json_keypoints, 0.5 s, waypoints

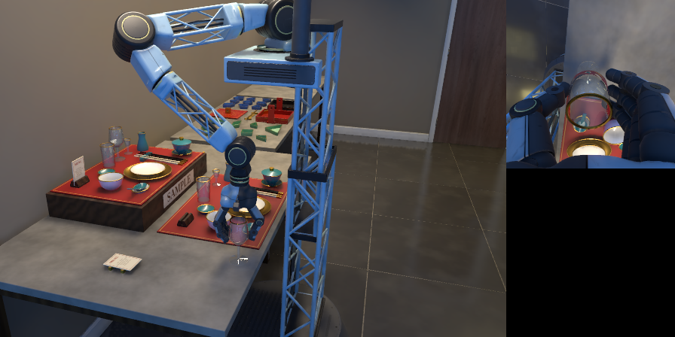R 82 368 103, 2 1 -100, 99 16 3, 62, tips 0 -47 176, 30 34 178, 0 39 178, -30 33 178. Base. Camera -301 1575 826, 25 -90 -37, -96 -27 2
{"arm": {"points": [79.1, 366.6, 223.3, 41.6, 361.1, 102.2, 122.5, 374.5, 104.4], "thumb": [0.0, -46.8, 176.0], "index": [30.3, 33.5, 177.5], "middle": [0.0, 38.5, 178.3], "ring": [-30.3, 33.4, 177.7]}, "base": [0.0, 0.0, 0.000]}

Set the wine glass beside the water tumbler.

{"arm": {"points": [119.9, 352.9, 263.5, 90.2, 348.6, 142.6, 155.7, 359.6, 144.4], "thumb": [0.0, -39.4, 174.8], "index": [30.3, 29.7, 177.6], "middle": [0.0, 30.3, 177.3], "ring": [-30.3, 29.6, 177.5]}}
